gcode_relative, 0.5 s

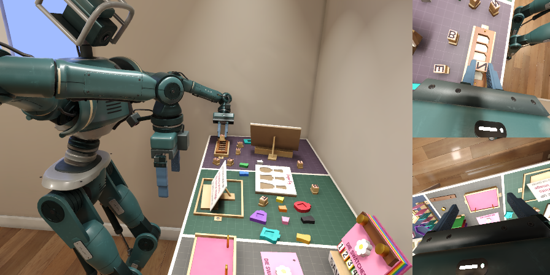R 376 -339 1051, 0 0 -100, 0 100 0, 110. L 455 476 868, -2 -62 -79, -100 0 2, 24. Base. Camera 523 -904 1364, -10 93 -34, 99 11 0

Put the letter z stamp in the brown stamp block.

T2 G91 G1 X4.2 Y-7.0 Z-4.1 A0.0 B0.0 C0.0 S13.5
